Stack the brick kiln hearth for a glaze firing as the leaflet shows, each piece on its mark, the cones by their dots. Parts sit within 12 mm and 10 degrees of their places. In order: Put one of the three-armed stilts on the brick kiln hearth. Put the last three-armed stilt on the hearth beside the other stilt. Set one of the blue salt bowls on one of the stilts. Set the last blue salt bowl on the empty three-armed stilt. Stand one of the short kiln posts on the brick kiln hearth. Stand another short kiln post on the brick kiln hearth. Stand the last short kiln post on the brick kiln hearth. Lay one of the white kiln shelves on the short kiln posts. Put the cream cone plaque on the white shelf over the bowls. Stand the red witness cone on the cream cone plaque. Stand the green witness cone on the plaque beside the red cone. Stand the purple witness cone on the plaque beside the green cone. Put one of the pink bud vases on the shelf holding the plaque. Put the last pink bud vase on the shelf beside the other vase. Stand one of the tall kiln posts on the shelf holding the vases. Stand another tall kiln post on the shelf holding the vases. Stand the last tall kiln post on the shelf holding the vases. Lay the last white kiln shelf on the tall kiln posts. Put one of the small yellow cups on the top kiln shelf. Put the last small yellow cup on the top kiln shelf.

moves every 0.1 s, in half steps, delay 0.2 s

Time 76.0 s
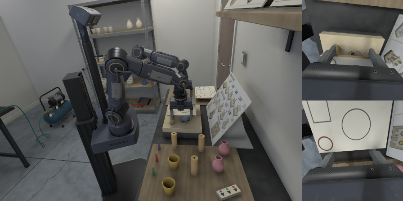C527 R523638447502600508598500479090e455542424 L535638505498600492598500479090e469558545

R498500512 L495498488
R496500507 L496498492
R496500502 L497498497
R494500498503500500500 L499498502
R494500492 L499498507
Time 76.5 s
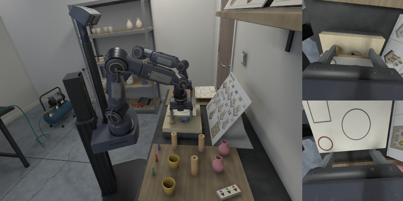C527 R523638447502600509598500479090e455542423 L535638505498600491598501479090e469558545

R493498486 L501498514498500499500
R494498485 L500498518
L500498513
hold
hold
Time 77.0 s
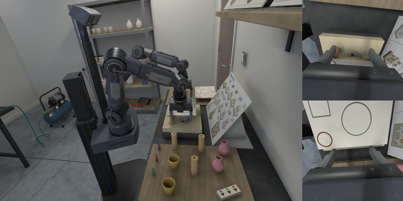C527 R522638444502599510598500479090e454542423 L535638507498599490598500479090e469558547

hold
hold
L497498503
R496496505 L498498506
hold
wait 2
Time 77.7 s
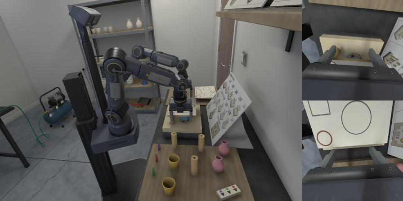C527 R522638444502599510598500479090e453542423 L536638508498599490598500479090e469557547

R497480503 L497478500
R498460499500502500500 L495456506
R501448477497516500500 L488434529500496500500
R507450451496534499500 L480430559500492500500e464468527
R510468432494546501500 L474438588500488500500
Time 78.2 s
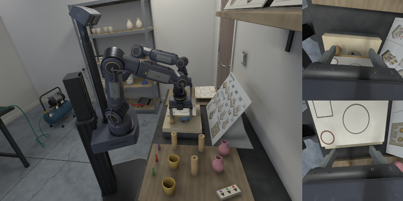C527 R522631443502599510597500475090e450541424 L535630510498599490598500480090e466555549

R510486422496552502460 L468454604500486500500
R511500421495554503460 L466468612500484500500
R513504419495556503460 L465476614500484500500
R511506418495556503500 L463478615502484501500
R510508420495554503500 L465480614500484503500
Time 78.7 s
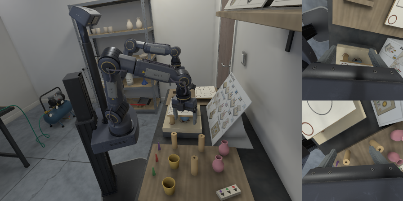C527 R526628423503600504575500434089e450541423 L527619536500599489600499493090e453546563

R509508424496552505471 L463480615502484501500
R509506430496548505500 L464480618500484500500
R507504445497538503500 L463478615500486500500
R504504464499524502500 L463478613500486500500
R500500482498512499500 L464480611502484501500
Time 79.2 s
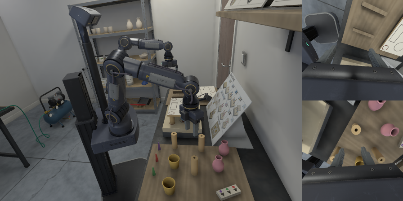C527 R529630404500600500540500408046e456544420 L518614566501599489600500507090e440542575

R498498496498504499500 L468482604502484501500
L474486580500488500500
L481490554500494500500
R497500500 L490494528
hold
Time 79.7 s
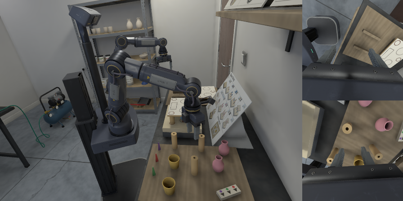C527 R529630402500600500534500406046e457545420 L512610588502599489598500518090e434541580

hold
L497498500500498500500
hold
hold
B500499500
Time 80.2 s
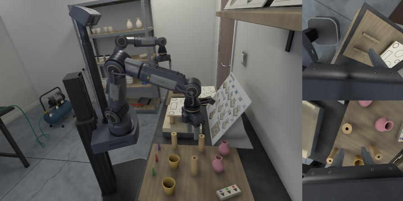C527 R529630402500600500535500406046e457545420 L511610590502599490598500519090e434542581

B497492497
B492478492
B486463486
B482452482
B480448481
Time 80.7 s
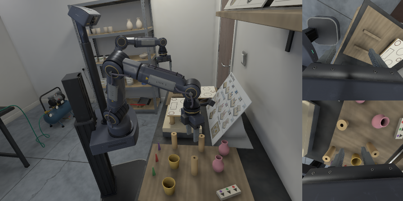C527 R526630391500600499533499406046e454545411 L512610580502599489599500517090e434541572

B481450482
B483457484
B489471489
B495486494
hold
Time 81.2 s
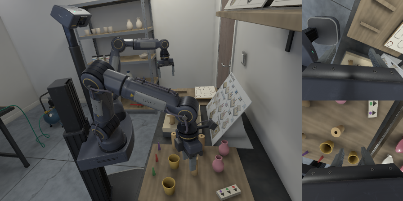C527 R515631360500600500527500404046e446545387 L513609549501599490599500511090e435541549

hold
hold
hold
L497498497
hold
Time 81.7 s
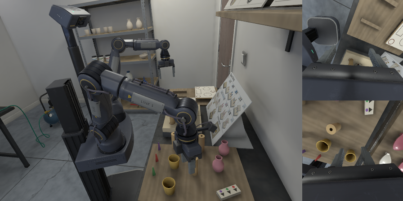C527 R515630358500600500527500404046e445545383 L513610547501599490599500511090e435542545

hold
R506480499
R517466496 L497498500
R549492491
R580532486
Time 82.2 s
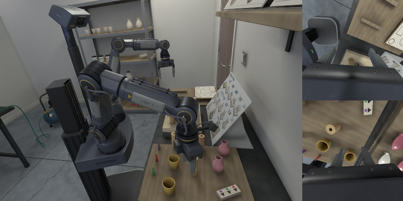C527 R516628358501600500527500404046e445545383 L513610547501599490599500511090e435542545

R596562481
R595572480500500500500
R589574481
R584570481
R567556486
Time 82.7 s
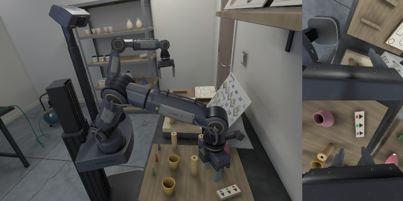C527 R540641353500600500527500404046e468560376 L513610547501599490599500511090e435541545

R547538490
R522516495
hold
hold
R497498500
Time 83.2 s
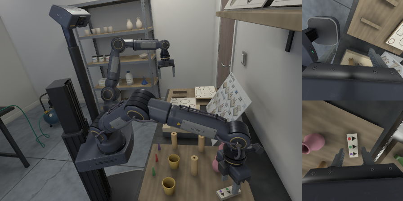C527 R551650351500600500527500404046e479571375 L513610547501599490599500511090e435541545

hold
hold
R497498500
R498498499
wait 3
R497512500
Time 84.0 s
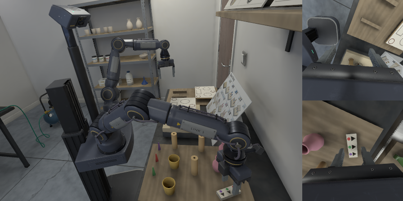C527 R551651350500600500527500404046e479571375 L513610547501599490599500511090e435541545

R497526500
R496536502
R496536502
R497528500
R497518500
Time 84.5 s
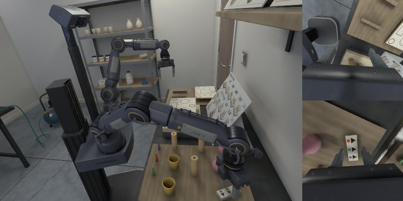C527 R550657351500600500527500404046e480573374 L513610547501599490599500511090e435541545

R497508500
hold
R499498502
R497498503502500501473
hold
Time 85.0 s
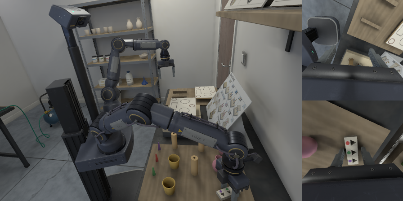C527 R550660350500600500527500404046e480574374 L513610547501599490599500511090e435541545

hold
hold
hold
hold
hold
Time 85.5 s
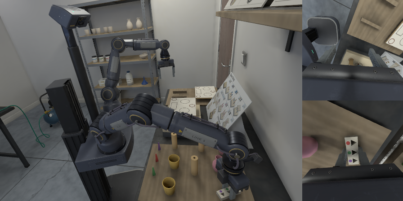C527 R550660351499600501527501404029e480575374 L513610547501599490599500511090e435541545

hold
R499476502
R497452503
R494422516498496499500
R489406535500492500500
R481404563500486500500
R475420586500480500500
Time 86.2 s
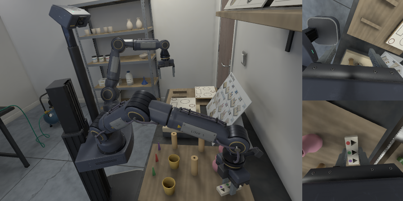C527 R550649352500600500528500404029e477568377 L513610547501599490599500511090e435541545

R471446603500476500500
R469466612502472501500
R468478619502470501500
R467484621500470500500
R466488618500472500500
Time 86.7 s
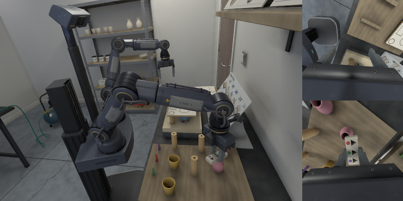C527 R543634377500600500548500412029e467554385 L513610547501599490599500511090e435541545

R468488616500472500500e485482518
R468486616502472501500
R466486618502472501500
R467486621500470500500
R466488618500470500500
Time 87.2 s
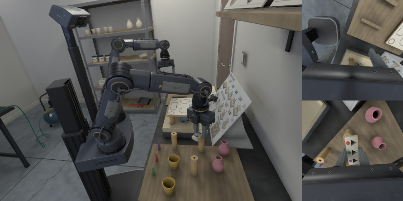C527 R535631408500600500569500427029e462548391 L513610547501599490599500511090e435542545

R466488618500470500500
R466488618502472501500
R466486618502472501500
R467486621500472500500
R468488619500470500500
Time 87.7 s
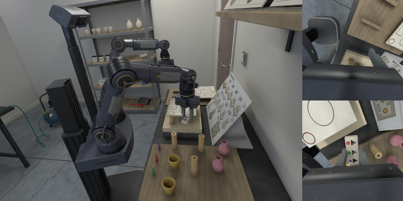C527 R527628439499600500585500448029e465547399 L513610547501599490599500511090e435542545

R466490618500470500500
R469494609500472500500
R470498605503476500500
R476506582502482501500
R485512552500488500500
